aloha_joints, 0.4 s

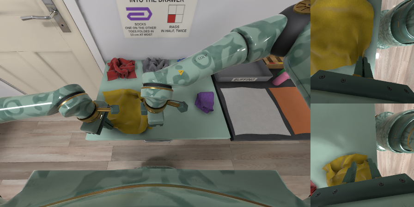R joints 105 10 -111 118 -120 79 -8, 346 8 833, 0 7 -100, -100 -8 -1, 35. L joints 69 60 -86 137 -144 92 -50, 331 191 794, 0 -15 -99, -99 16 -2, 2. Torso joints 254. Base. Head 0 60. Camera 168 0 1271, 50 0 -87, 0 -100 0
[1.203, 1.040, -1.500, 2.388, -2.516, 1.610, -0.864, 0.02, 1.834, 0.180, -1.942, 2.061, -2.101, 1.374, -0.142, 0.32, 0.254, 0.000, 0.000, 0.000, -0.001, 1.052]

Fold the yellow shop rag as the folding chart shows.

[1.186, 1.124, -1.472, 2.398, -2.462, 1.550, -0.893, 0.00, 1.811, 0.134, -1.964, 2.022, -2.116, 1.385, -0.120, 0.32, 0.254, 0.000, 0.000, 0.000, -0.001, 1.053]
